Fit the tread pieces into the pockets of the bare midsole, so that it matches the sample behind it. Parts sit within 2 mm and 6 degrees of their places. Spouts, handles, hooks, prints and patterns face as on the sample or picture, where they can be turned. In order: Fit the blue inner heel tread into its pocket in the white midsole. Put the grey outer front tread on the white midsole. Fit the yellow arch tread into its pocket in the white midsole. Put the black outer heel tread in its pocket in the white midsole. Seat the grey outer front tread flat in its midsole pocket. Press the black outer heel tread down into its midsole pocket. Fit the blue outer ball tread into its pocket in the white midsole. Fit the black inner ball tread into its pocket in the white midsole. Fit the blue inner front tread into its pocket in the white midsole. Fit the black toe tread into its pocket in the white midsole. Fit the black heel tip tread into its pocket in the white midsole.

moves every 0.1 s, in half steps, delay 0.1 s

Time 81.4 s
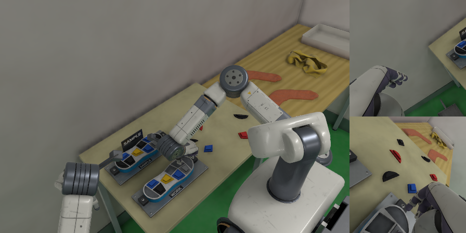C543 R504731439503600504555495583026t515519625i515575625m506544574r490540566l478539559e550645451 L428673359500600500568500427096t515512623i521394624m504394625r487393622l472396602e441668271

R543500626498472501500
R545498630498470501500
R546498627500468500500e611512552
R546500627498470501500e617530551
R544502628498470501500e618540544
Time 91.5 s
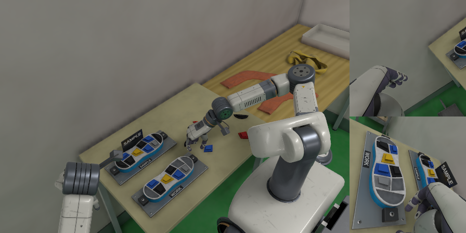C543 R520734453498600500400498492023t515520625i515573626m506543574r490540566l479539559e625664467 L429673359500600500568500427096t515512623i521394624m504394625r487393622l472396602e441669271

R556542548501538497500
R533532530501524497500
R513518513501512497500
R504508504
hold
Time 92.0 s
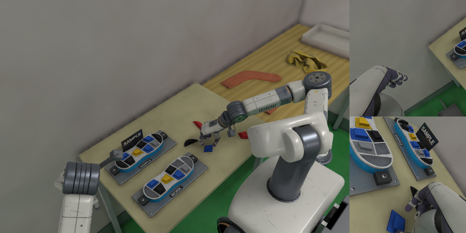C543 R530742462500600500401500517023t515520625i515573626m506543574r490540566l479539559e633668465 L428673360500600500568500427096t515512623i521394624m504394625r487393622l472396602e441669271

hold
hold
R500512500t500506500i500493500
R500522500
R500526500t500506500i500492500
R500520500t500505500i500492500
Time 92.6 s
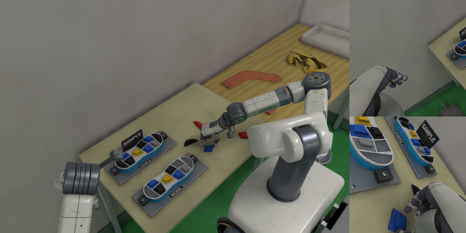C543 R531745462500600500401500517015t515525625i515568626m506543574r490540566l479539559e632669465 L428673360500600500568500427096t515512623i521394624m504394625r487393622l472396602e441669271

R500512500t500505500i501492500
Rt500505499i501492499
R502506499t500504499i501494498
Rt501508497i502489496m500500498r500501499l500500499
R502504499t501513496i502485495m500500497r500500497l500500497
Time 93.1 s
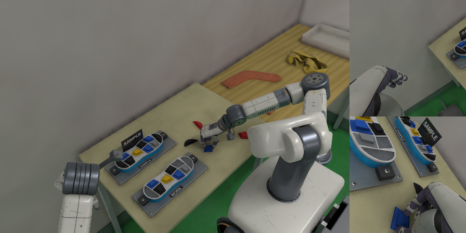C543 R530746462500600501401499517010t515528625i515562626m506543574r490540566l479539559e632670466 L428673359500600500568500427096t515512623i521394624m504394625r487393622l472396602e441669271

R502504499t501514496l501500497
Rm500500497r500500497
Rm500500497r500500497l501501498
Rm500500497l500500498
R499498498499498498500m500500497r500500497l500500498
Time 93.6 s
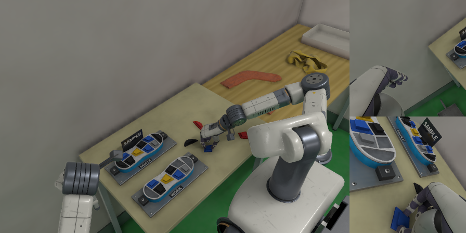C543 R530747462499600501401499517009t515529624i515562626m506544570r490540561l479540555e632670466 L428673359500600500568500427096t515512623i521394624m504394625r487393622l472396602e441669271

R496488496499492498500m500500497l500500498
R489472492500480500500m500500497r500501497l500501498
R482454487500464500500e496488502
R475446481500450500500m500500497l500501498e483486506
R469448478499440498500r499501499e468484512
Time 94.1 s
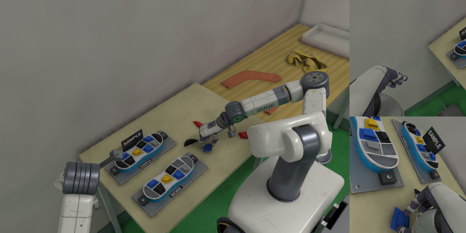C543 R528740460500600500400500499009t515528624i515562626m506544566r490541558l479540552e630667466 L429673360500600500568500427096t515512623i521394624m504394625r487393622l472396602e441669271

R464460473500432500500e450488516
R463476471500428500500m500501498r500501499l500501499e442500518
R463488471498426501500e429508520
R463498471498426501500
R461500472498428501500r499501499
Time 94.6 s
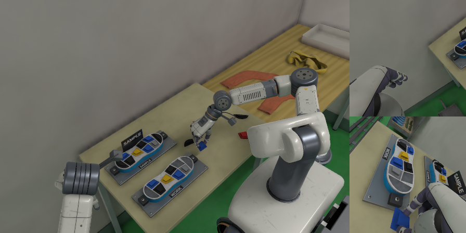C543 R519733453500600500418500443010t515528624i515562626m506545563r490542556l478542551e615667471 L428673360500600500568500427096t515512623i521394624m504394625r487393622l472396602e441669271

R463502471500428500500
R461500472500428500500e408512508
R463500471500428500500e401510503
R463500471500428500500e400506497
R463500471500428500500e399508490
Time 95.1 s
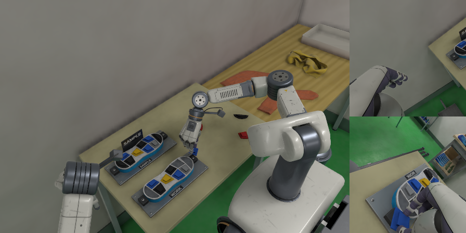C543 R510733446500600500466500406010t515528624i515562626m506545562r489543556l478542550e591670472 L428673360500600500568500427096t515512623i521394624m504394625r487393622l472396602e441668271

R461500472500428500500e398508484
R461500472500428500500e402506478
R463500471500428500500e401502472
R463500471500428500500e404500465
R467500474500434500500e410494463
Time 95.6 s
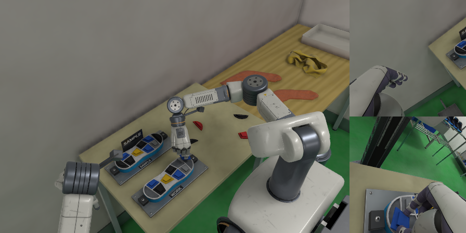C543 R501733439500600499528499404010t515528624i515562626m506545562r489543556l478542550e566672466 L428673360500600500568500427096t515512623i521394624m504394625r487393622l472396602e441669271

R470504477502442499500e423492463
R477502485503456501500e443496471
R486504489501470502500e461500479
R493504495500484500500
hold
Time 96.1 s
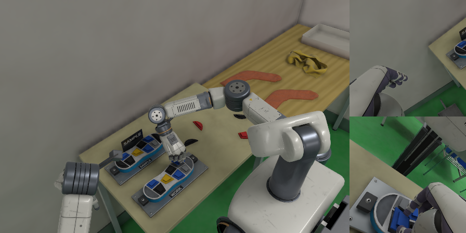C543 R495734434500600500564500423010t515528624i515562626m506545562r489543556l478542550e553671459 L428673359500600500568500427096t515512623i521394624m504394625r487393622l472396602e441669271

hold
R500500500
hold
R500502500
R500510500499500498500
R498518501500498496500
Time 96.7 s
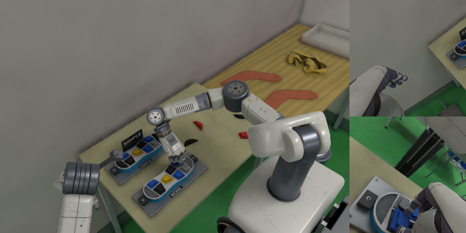C543 R495734434501600500565499424010t515528624i515562626m506545562r489543556l478542550e553671459 L429673360500600500568500427096t515512623i521394624m504394625r487393622l472396602e441669271

R498520501
R500518500
R502516499
R500514500
R500512500
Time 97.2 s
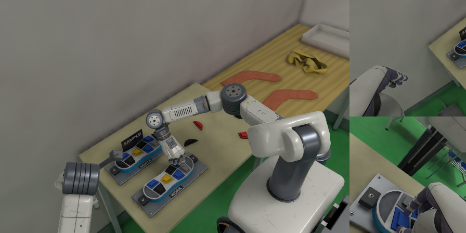C543 R495738434502600500565499424010t515528624i515562626m506545562r489543556l478542550e552674458 L429673359500600500568500427096t515512623i521394624m504394625r487393622l472396602e441669271

hold
hold
R499504503t501513497
R497498504t501509498i502490497m500500502r500499502l500499501
R497486504t500502499i500500498m500499507r500498506l501499503
R499474503497500499500t500496500i500506499m500500507r501497507l501498507
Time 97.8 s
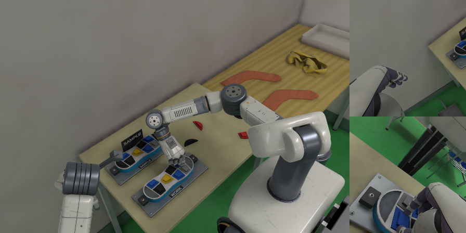C543 R494738434502600500565498424010t515529624i515562626m506545564r490542557l478541551e551674458 L428673359500600500568500427096t515512623i521394624m504394625r487393622l472396602e441669271

R506476495495500498500i499506499m500499509r500499507l501499505e504488503
R513490487495502498500e507492505
R519502479495500498500i500502500r500501503l500500502
R521506478r500500502
R515508486497500499500l500500502
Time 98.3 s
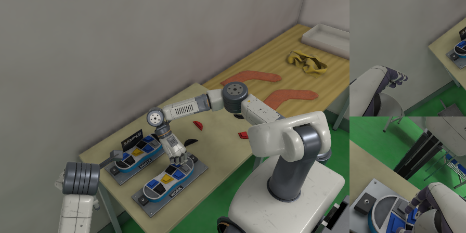C543 R497735432504600496565495424016t515525624i515569625m506543574r490540565l479540558e554673460 L428673359500600500568500427096t515512623i521394624m504394625r487393622l472396602e441669271

R508512494
R502516499
R500520500
hold
Rt500499501
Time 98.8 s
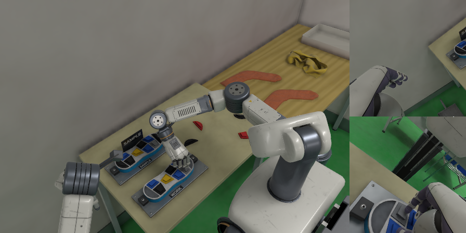C543 R498736430503600496565495424016t515525624i515569625m506543574r490540566l478540559e555673460 L429673359500600500568500427096t515512623i521394624m504394625r487393622l472396602e441668271

hold
hold
R502500504t500498501
R503484510
R507474528497504499500e515486508
R514472549500510500500e527478513
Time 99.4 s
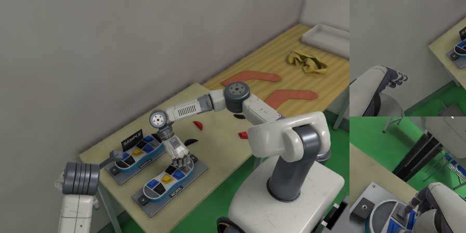C543 R499733433503600496564495424017t515524625i515569625m506543574r490540566l478540559e556672461 L428673360500600500568500427096t515512623i521394624m504394625r487393622l472396602e441669271

R523484578503514501500t500501500e534486519
R527494603504516503500e542496521
R531510619504518503500e544506520
R532524622504520503500e538512517
R528538609504518503500e523518511
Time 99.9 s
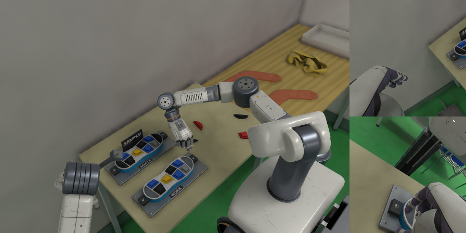C543 R505733458501600498553498415016t515525625i515569625m506543574r490540566l478540559e566671466 L429673360500600500568500427096t515512623i521394624m504394625r487393622l472396602e441669271

R523544591505514502500e512522505
R516540563504510500500e504518500
R512532541503506501500
R504516521
hold
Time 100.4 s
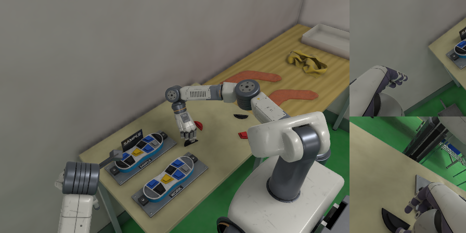C543 R509742473500600500545500411016t515525625i515569625m506543574r490540566l478540559e567676466 L428673360500600500568500427096t515512623i521394624m504394625r487393622l472396602e441669271

hold
R499500498
hold
R500508500t500506499i500496500
R502518499500502500500
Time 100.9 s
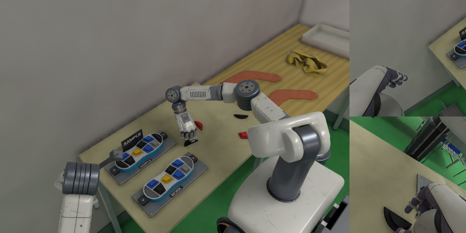C543 R509742473500600500546500411015t515526625i515568625m506543574r490540566l478540559e567676466 L428673360500600500568500427096t515512623i521394624m504394625r487393622l472396602e441669271

R502524499t500506500
R500522500i500496500
R498514501t500503500i500496500
R500510500t500504500i500496500
Rt500505500i500496500
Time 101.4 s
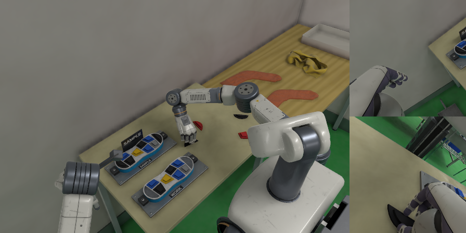C543 R509747473500600500545500411005t515532624i515562625m506543574r490540566l478540559e567679466 L428673360500600500568500427096t515512623i521394624m504394625r487393622l472396602e441669271

Rt500502500i500496500
Rt500499500i501495500
Rt500504499i500497499
Rt501510497i501493497m500500499r500500498l500500499
Rt501515496i502489496m500500497r500500497l500500497
Rt501515495i502487495l501500497
R500502500i502487496m500500497r500500497
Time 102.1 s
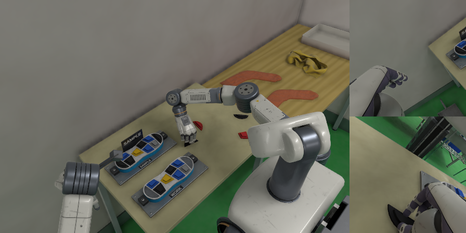C543 R509747473500600500545500411003t515534624i516561625m506543572r490540564l478540557e567679466 L428673359500600500568500427096t515512623i521394624m504394625r487393622l472396602e441669271

R500492496500504500500m500500497r500500497l501501498
R500480491500510500500m500500497l500501498
R497462481500522500500m500500497r500500497l500500498
R496450470500536500500m500500497l500500498
R495446453500552500500m500500497r500501497l500501498e554466518 Le500500500
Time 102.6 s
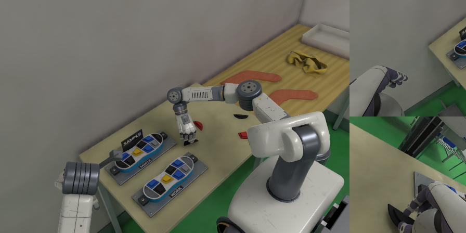C543 R509740469500600500532500405003t515535624i515562626m507544567r490540560l479540554e571676468 L428673360500600500568500427096t515512623i521394624m504394625r487393622l472396602e441669271

R495450445500562500500e567464518
R495468440500568500500m500500497r500501498l500501498e571476516
R494482438498572501500e572484513
R493494437498574501500
R493498437498574501500m500501499r500501499
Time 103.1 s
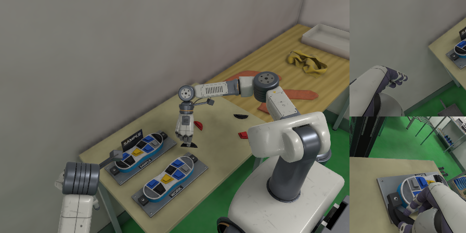C543 R507733455500600501475501403003t515535624i515562626m507544563r490541557l478542551e588669472 L428673360500600500568500427096t515512623i521394624m504394625r487393622l472396602e441669271

R493500437498574501500
R494502438498570501500e549472500
R495502445499564503500r499502499
R495502453501552502500
R495504469500536500500
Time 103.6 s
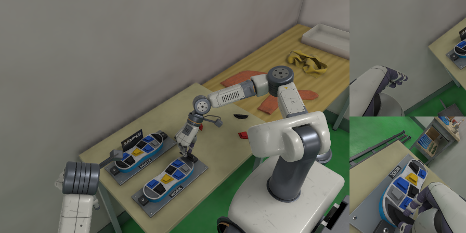C543 R506733440500600501427500432003t515535624i515562626m507545563r490543556l478542551e599663472 L429673359500600500568500427096t515512623i521394624m504394625r487393622l472396602e441669271

R497506481498524501500
R500506491498512501500
hold
R500500500
hold
hold
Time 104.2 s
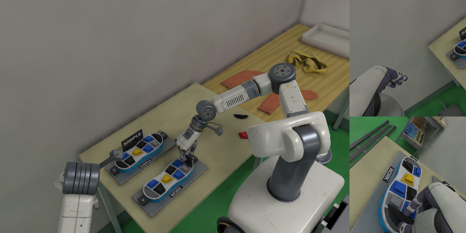C543 R505734438499600500420500441003t515535624i515562626m507545563r489543556l478542551e599661471 L429673360500600500568500427096t515512623i521394624m504394625r487393622l472396602e441669271

R501510502
R504518503497498499500
R504520503
R501516502
R500516500
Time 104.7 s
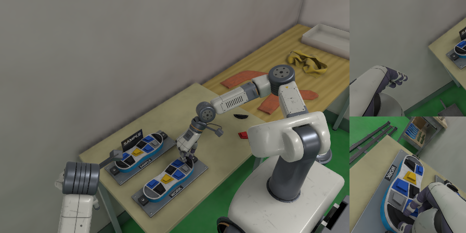C543 R506737438500600499420499440003t515535624i515562626m507545563r489543556l478542551e599664472 L429673360500600500568500427096t515512623i521394624m504394625r487393622l472396602e441669271

R500516500e496500500
hold
hold
hold
R500504500t501513496
R500498500t501509498i502490497m500500502r500499502l500499501
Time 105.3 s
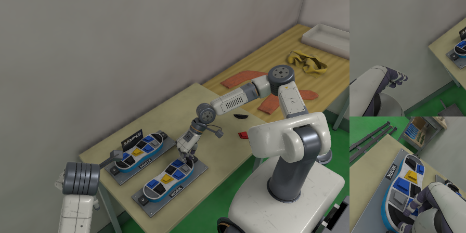C543 R506738438499600499420499440003t515535624i515561626m507545563r489543556l478542551e599663472 L429673359500600500568500427096t515512623i521394624m504394625r487393622l472396602e441669271

R500486500500500500500t500500499i501498499m500500504r500499504l500499503
R499476498499500503500t500494500i500503499m500498508r501497507l501497506
R493478495498500505500t499493500i499504500m499499509r500498508l501498507
R488490490496500506500r500499505
R481500485m500500502r500500502
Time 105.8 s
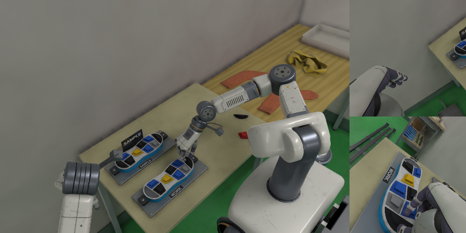C543 R505735437497600497420496440010t515529624i515565625m506543573r490540565l479539558e599663472 L429673359500600500568500427096t515512623i521394624m504394625r487393622l472396602e441669271

R479506484497500504500t500499500m500500502r500500501
R485510488t500501500r500500501
R495512494
R499518498t500501500
R500520500
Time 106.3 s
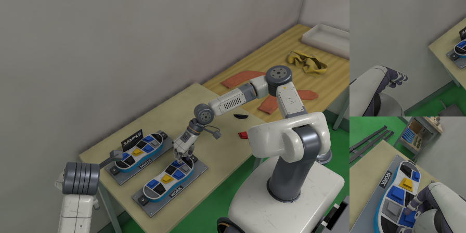C543 R501736434495600497420494440011t515528624i515565626m506543574r490540566l479539559e596664472 L429673359500600500568500427096t515512623i521394624m504394625r487393622l472396602e441669271

Rt501502500
hold
hold
R504502503t501498501i500503500e502496499
R508486507
R519476520498494501500t501496501i500503500
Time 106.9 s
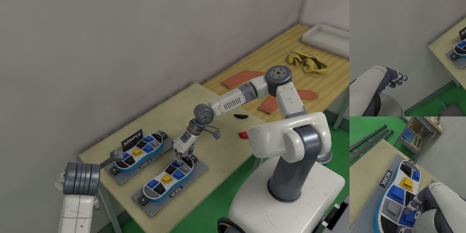C543 R502736435496600497420495440012t515528625i515566626m506543575r490540566l479539559e597663472 L429673359500600500568500427096t515512623i521394624m504394625r487393622l472396602e441669271

R536472536500490500500t500498500
R557482556500484500500
R573492575502480499500e570522496
R584500588502478499500e574518492
R590500594501476497500e564516490
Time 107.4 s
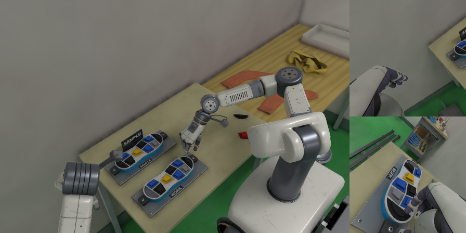C543 R514731447496600497428495431016t516525625i515568626m506543575r490540566l479539559e612667471 L429673360500600500568500427096t515512623i521394624m504394625r487393622l472396602e441669271

R592502595501474497500e557516489
R594500594501474497500e550508488
R594500594502474499500
R593500596503474496500
R591500596503474496500
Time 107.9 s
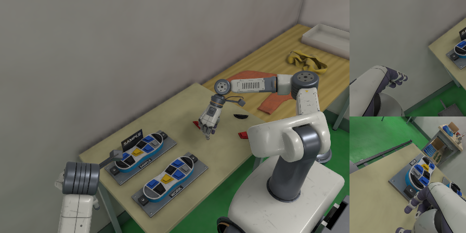C543 R537731471497600497445496417016t516525625i515568626m506543575r490540566l479539559e624670468 L429673360500600500568500427096t515512623i521394624m504394625r487393622l472396602e441669271

R592502595503474496500e506502499
R592500595504474498500e502496499
R592502595504474498500e491498504
R590512594503474496500e482506505
R590524594503474496500e470510511
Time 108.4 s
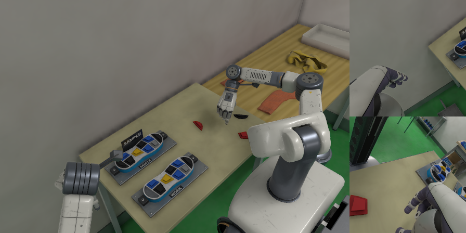C543 R560731495498600498464498407016t516525625i515568626m506543575r490540566l479539559e625671468 L429673359500600500568500427096t515512623i521394624m504394625r487393622l472396602e441668271

R577538582503478496500e462514513
R564542569504482498500
R547542548504486498500
R529534530503490496500
R512520514
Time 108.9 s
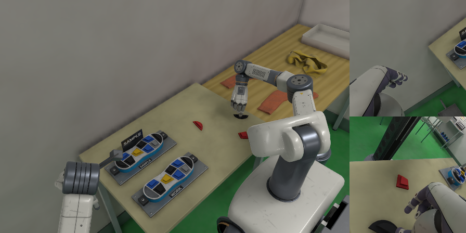C543 R577740512499600499480499402016t516525625i515568626m506543575r490540566l479539559e617675470 L429673360500600500568500427096t515512623i521394624m504394625r487393622l472396602e441669271

hold
hold
hold
R501512502t500507500i500494500
R501522502
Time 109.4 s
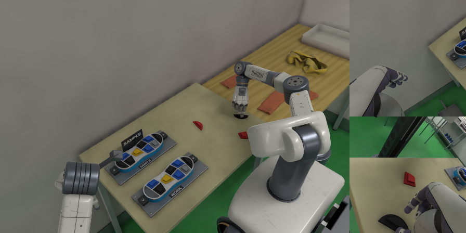C543 R578742513500600500481500402016t516525625i515568626m506543575r490540566l479539559e616676471 L429673359500600500568500427096t515512623i521394624m504394625r487393622l472396602e441669271

R500526500t499507500i500494500
R500518500t499506500i500494500
R500512500t500506500i501494500
R500506500t500506500i501494500
Rt501504498i501496498
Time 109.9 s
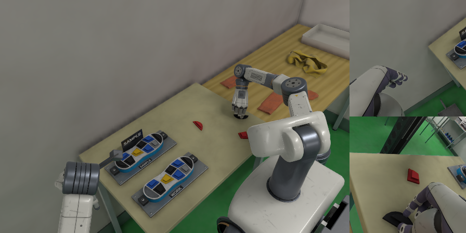C543 R578746513500600500481500402003t515534625i516560626m506543575r490540566l479539559e615678471 L429673359500600500568500427096t515512623i521394624m504394625r487393622l472396602e441669271

Rt501509497i501491497m500500498r500500499l500500499
Rt501514495i502487495m500500497r500500497l501500497
Rt501515495i502486495m500500497
Ri502486495m500500497r500500497l501501497
Rm500500497r500500497l501501497
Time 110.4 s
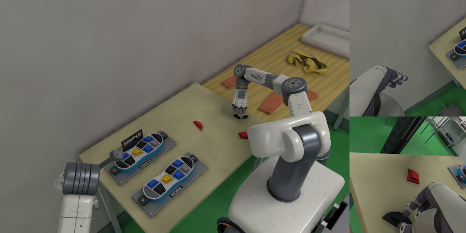C543 R578746513500600500481500402002t515535625i516559626m506543572r490540563l479539556e615678471 L428673359500600500568500427096t515512623i521394624m504394625r487393622l472396602e441669271

Rm500500497
R497498499m500500497r500500497l500500498
R496488496
R484470486501502502500m500500497r500501497l500500498
R469454469501504502500
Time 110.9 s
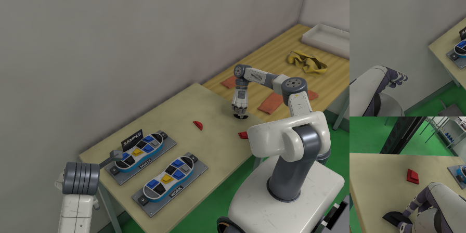C543 R578745513500600500481500402002t515535625i516560626m506544568r490540559l479540553e617677470 L428673360500600500568500427096t515512623i521394624m504394625r487393622l472396602e441669271

R448446446500506500500m500500497l500501499e532468493 Le500502500
R429448426500510500500e527470495
R414458413500512500500m500501497r500501499l500501499e523480493
R405476404498512501500e506490499
R401490402498512501500e496490500
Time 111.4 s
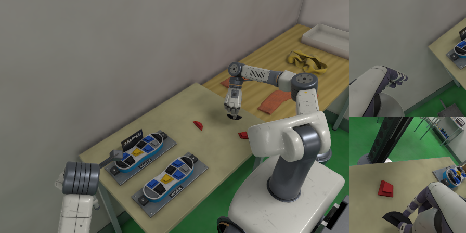C543 R562734496500600501474501403002t515535625i516560626m506545563r490542557l478541551e623671469 L428673359500600500568500427096t515512623i521394624m504394625r487393622l472396602e441669271

R399496401498512501500r499501499l500501500 Le503494496
R398500399498512501500
R398500399498512501500
R400502398498512501500
R401500400501512502500e449498510
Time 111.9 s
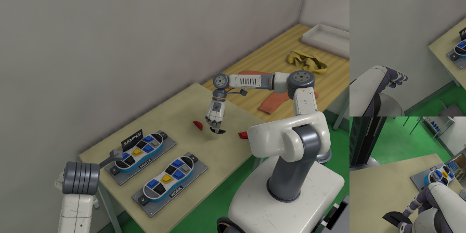C543 R537733471501600500464500407002t515535625i516560626m506545563r490543556l478542551e615669471 L428673359500600500568500427096t515512623i521394624m504394625r487393622l472396602e441668271

R398502399501512502500e437490509
R400500403499514503500e428488507
R399502401498514501500e418494506
R399500401498512501500e409492501
R401502400501512502500e402490496
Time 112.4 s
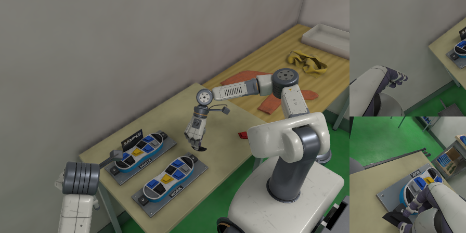C543 R512733446501600500454501411002t515535625i516560626m506545563r490543556l478542551e596667472 L428673360500600500568500427096t515512623i521394624m504394625r487393622l472396602e441668271

R401502400501512502500e401488489
R398500399499512503500e394484481
R399500401499512503500e390482472
R399500401501512502500e388484464
R399500401501512502500e388484455
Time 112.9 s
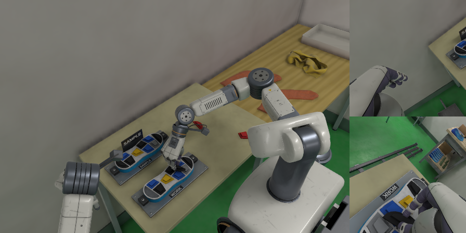C543 R488733421500600500446500416002t515535625i516560626m506545563r490543556l478542551e570663466 L428673360500600500568500427096t515512623i521394624m504394625r487393622l472396602e441668271

R406500406501512502500e394488450
R420502421500510500500e413492452
R439504441498508501500e436496461
R459504463499506503500
R477504480
